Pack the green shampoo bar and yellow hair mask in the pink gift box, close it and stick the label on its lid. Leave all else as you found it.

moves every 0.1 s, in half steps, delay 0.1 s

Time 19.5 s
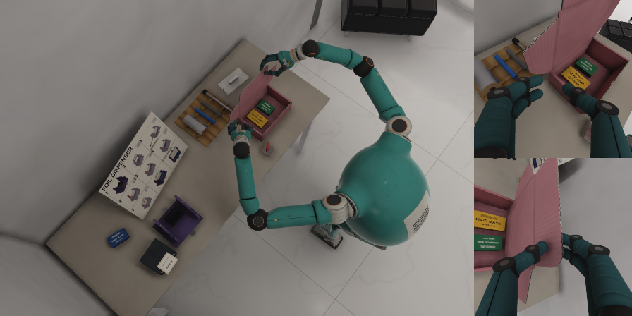C570 R522921513419558494446429546013t500484645i512514647m488513647e634924515 L489948452500565576600498502028t500522645i512478646m488478646e511939342

Rm500495500 L439490513510540501500t500498500i500501500m500501500
Rm500495500 L449494521508532502500t500495499i500503499m500504499
Rm500495500 L463496524506522501500t500502501i500500501m500500501
Rt500503499i500495498m500498499 L475498521503514501500
Rt500507497i500492497m500497497 L488500510501506502500i500500501
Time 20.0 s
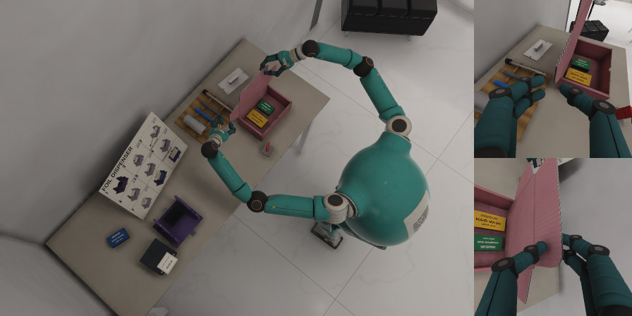C570 R522921513419558494446429546011t500482645i512514647m488506647e634924515 L475946455527557577595499468021t500518645i512480646m488481646e511938363

Rt500510496i500490496m500495496
Ri500492497m500496498
Ri500492497
Rt500507498
R503500501t500512495i500488495m500494497
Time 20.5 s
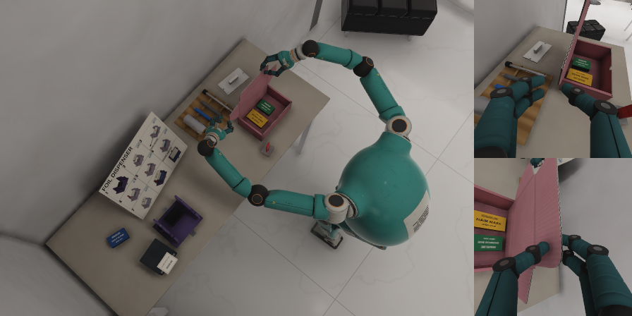C570 R522922513419558494446429546004t500486644i512511646m488503644e634924515 L473946457529557577594500465024t500521645i512480647m488480647e512936367

R505500497t500519491i500481492m500488494
R510502494501500502500t500521489i500480490m500487492
R516506488505500504500i500480491m500486493
R519512485507500507500t500520490
R519520485511500514500m500486493
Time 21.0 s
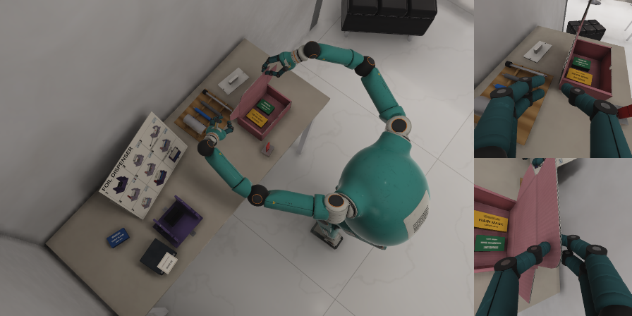C570 R524922512418557494447428545000t500488643i512510646m488501644e637925516 L473946457529557577594500465024t500521645i512480647m488480647e512936367

R517526486517500520500m500485492
R517534489523500525500t500517491i500480490m500484491
R513542491526500529500
R510550496527500530500
R506554498528500532500t500513494i500478489m500481489
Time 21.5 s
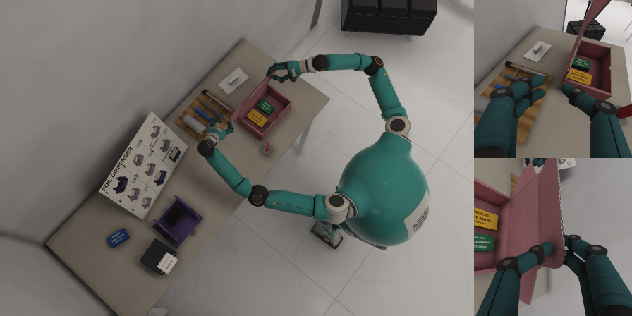C570 R529925507408539503464412531000t500492641i512511647m488503645e649932520 L473946456529557577594500465024t500521645i512480647m488480647e512936367

R504556502529502531500 L498502504
R500554504528502532500t500511495m500478487
R498548504529500534500t500513494i500483492
R497544507526500529500e508608476
R495540508520500523500t500515492i500486493m500477486e502602470
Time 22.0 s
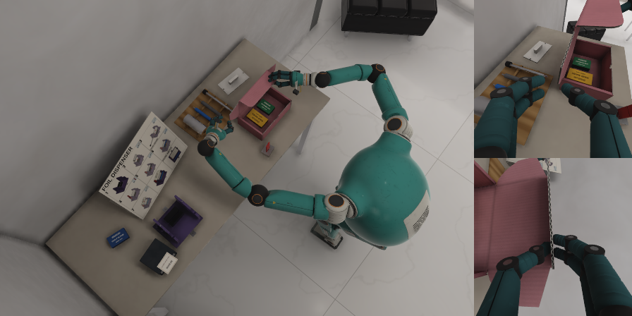C570 R530934506401507509494400505000t500491643i512506645m488505645e656952520 L473946457529557577594500465024t500521645i512480647m488480647e512936367

R496530509511502514500t500509495i500492496m500485492e497576473
R497512507498502497500t500502499i500499500m500497499e495526489
R503494505484502482500t500499500i500502500m500501500e494474509
R511474502473500470500t500498500i500503500m500501500
R521466503469500463500t500497500i500503500m500502500
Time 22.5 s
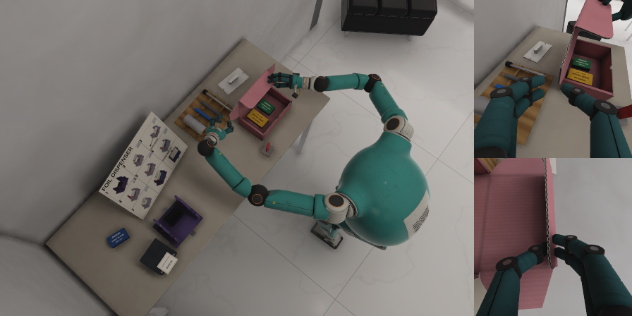C570 R530936507400500509500400500001t500490643i512507645m488508646e655963517 L473946457529557577594500465024t500521645i512480647m488480647e512936367

R535456506473500465500t500493500i500508500m500507499
R546460513475500468500t500492501i500511500m500512499
R554466522474500474500t500494501i500511500m500509500
R553478535466500477500t500496502i500506501
R542498551455502474500i500501501
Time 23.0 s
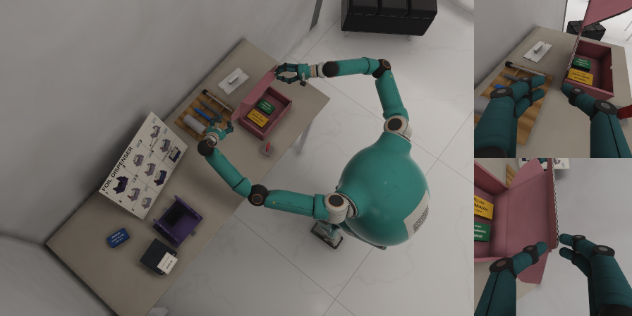C570 R540927510405530506472407525020t500482644i512519646m488518646e661940522 L473946457529557577594500465024t500521645i512480647m488480647e512936367

R529514564444504472500
R519526571438504470500t500499500i500499500
R513530572435506468500
R503538567433506469500
R491546560436506470500
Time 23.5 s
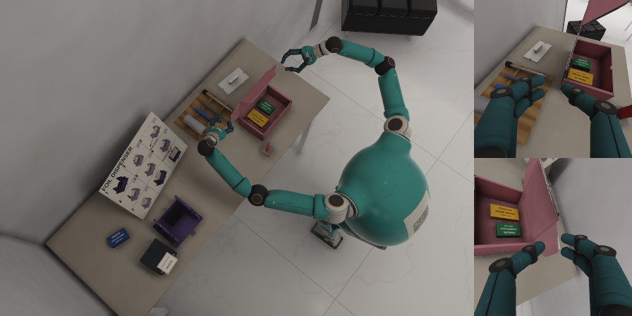C570 R548931527416552488454441567024t500479645i512520646m488519646e662936523 L473946457529557577594500465024t500521645i512480647m488480647e512936367

R480552553438506470500
R476548544447506472500
R481538529461504480500
R489526519475504487500
R495514510
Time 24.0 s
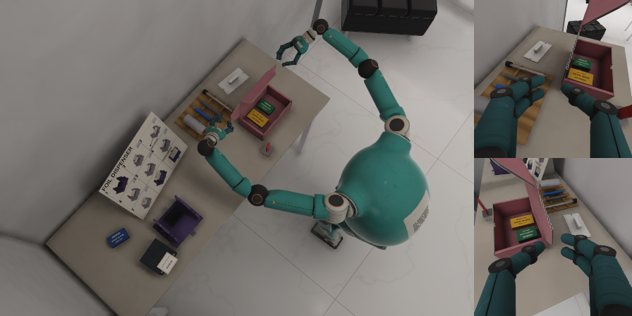C570 R544943538428558461449494586024t500479645i512520646m488519646e642935519 L473946457529557577594500465024t500521645i512480647m488480647e512936367

hold
R501500502500502500500
hold
hold
R494500494 L506500506
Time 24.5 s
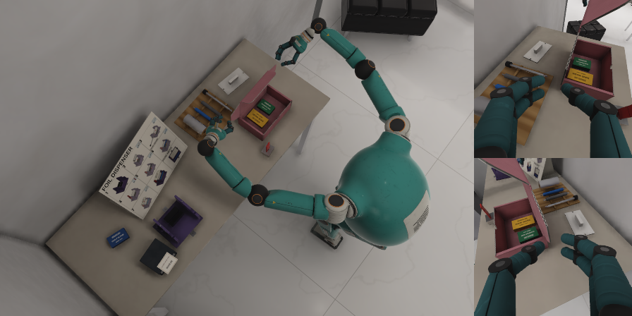C570 R544945540429557459451500587024t500479645i512520646m488519646e639935518 L473946457529557577594500465024t500521645i512480647m488480647e512936367

R488500489500498500500 L514500510
R479502482 L523502518500498500500
R473500477500498500500t500503500i500496500m500497500 L529502524500496500500t500496500i500505500m500505500
R472500471500498500500t500504500i500495500m500496500 L532502527t500495500i500506500m500506500
R476500473500498500500t500504500 L528500525500498500500i500506500m500506500
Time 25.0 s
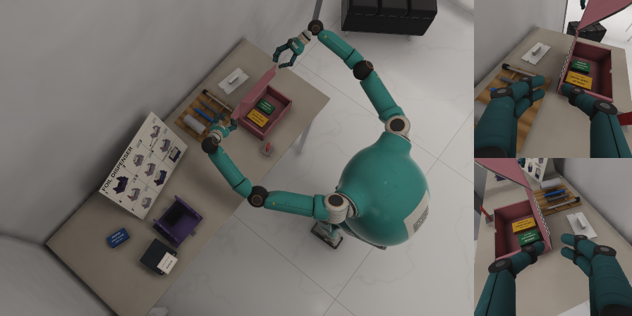C570 R540945536429557458449500586023t500479645i512519646m488519646e636935517 L478946460527557577594500466023t500520645i512481647m488481647e511938366

R483500480t500504500i500495500m500496500 L520500520t500495500i500506499m500506499
R490500488t500504500i500495500m500496500 L511500514t500495500i500506499m500506499
R493500493t500504500i500495500m500496500 L505500508t500495500i500505500m500506500
Rt500504500i500495500m500496500 Lt500495500i500505500m500505500
R501500497500504500500t500504500i500495500m500496500 L503500498500494500500t500495500i500504500m500505500
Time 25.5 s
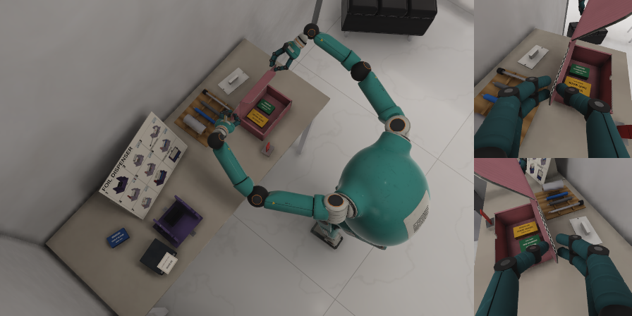C570 R535945531430557458449500586010t500486645i512512647m488513646e634935516 L482946465527557577595500467006t500513645i512490646m488490646e512939367

R506500494500512500500t500504500i500495500m500496500 L507502496500488500500t500501500i500505500m500500499
R511502491500522500500t500504500i500495500m500499500 L513502494500478500500t500494497i500504498m500507497
R515502486500532500500t500502499i500498499m500498499 L521504492500468500500t500487493i500508495m500512494
R515504479500540500500t500508496i500494497m500492497 L527504490500462500500t500482490i500511493m500516492
R516504473500542500500t500515492i500489494m500485494 L530504491499458498500i500510495m500517493
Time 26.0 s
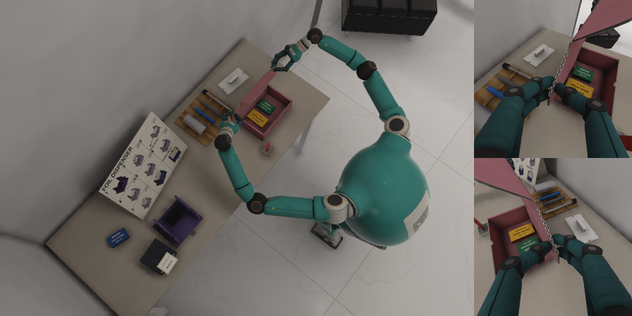C570 R537945529424558469462500593002t500490645i512506647m488512647e644939519 L484946464514557581598500483000t500510645i512495645m488491647e511941357

R514502470500544500500t500516492i500488494m500483493 L532502494499456498500t500484492
R509502466499542498500m500483492 L537502498501458497500
R506502461499540498500e518490503 L540504503501460497500t500485493m500517492
R500502460498536501500i500488494e503494501 L540502507502462499500
R496502460498532501500i500487494m500485494 L536504512500468500500
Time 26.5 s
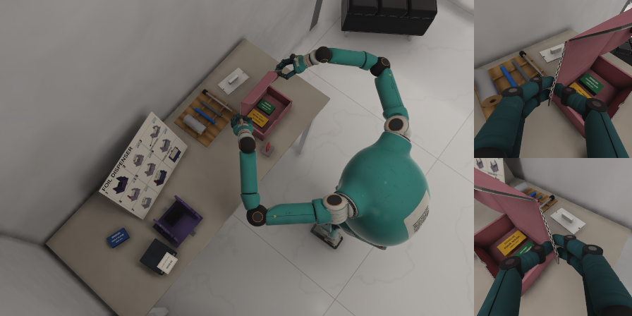C570 R540946522419558501501499600000t500492644i512505646m488509646e658937522 L492947462482558580598500521000t500508644i512495645m488492646e511938346

R493502459500528500500 L536504515500472500500i500512495m500514494
R489504460500524500500t500515492m500488495 L534504516502476499500
R488504463498520501500 L533506519502480499500t500484492i500513494m500511495
R489506464499514503500i500484493m500491496 L532508517500488500500
R487508465501508502500 L531510518500492500500
